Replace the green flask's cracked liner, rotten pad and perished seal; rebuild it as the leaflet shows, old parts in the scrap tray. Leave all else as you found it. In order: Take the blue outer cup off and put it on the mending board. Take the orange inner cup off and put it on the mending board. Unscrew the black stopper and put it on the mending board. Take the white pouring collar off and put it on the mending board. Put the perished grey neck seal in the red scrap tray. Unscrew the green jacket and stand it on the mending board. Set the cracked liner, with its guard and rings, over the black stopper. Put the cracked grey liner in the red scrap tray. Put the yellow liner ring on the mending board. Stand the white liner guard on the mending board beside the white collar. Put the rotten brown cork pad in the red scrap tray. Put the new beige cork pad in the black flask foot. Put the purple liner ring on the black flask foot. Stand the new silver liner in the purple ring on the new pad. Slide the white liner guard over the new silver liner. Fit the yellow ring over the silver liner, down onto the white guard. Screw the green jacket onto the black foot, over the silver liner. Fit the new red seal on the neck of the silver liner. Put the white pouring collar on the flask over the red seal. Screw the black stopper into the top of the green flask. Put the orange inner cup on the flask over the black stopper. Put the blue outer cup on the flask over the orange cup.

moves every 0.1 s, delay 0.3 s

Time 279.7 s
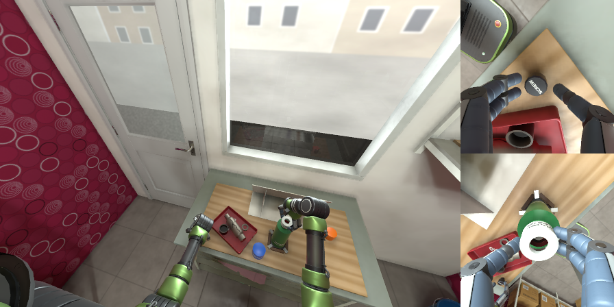C542 R565693341500600500549500413040t500472644i512530646m488529646e555662245 L459743348502600495455506589044t500531645i512470647m488470647e446662254

R500505499
R500505499 L500500499
R499505499
R499506499
R499505499
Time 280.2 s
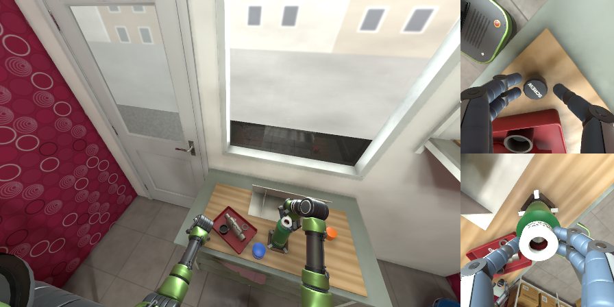C542 R565696341500600500549500413040t500472644i512529646m488529646e555662244 L459745348502600495455505589044t500531645i512470647m488470647e446661255

R500504499
R500502499
R500501499
hold
hold
